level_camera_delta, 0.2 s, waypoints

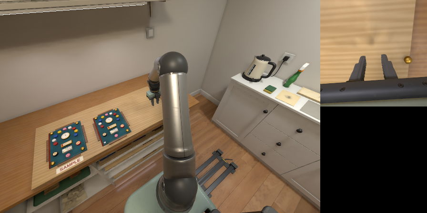R -38 623 641, 0 100 0, 83 0 56, 31. Base. Camera 700, 0 72 70, 100 0 0

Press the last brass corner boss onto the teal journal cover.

R586505521500500500500 B500500500
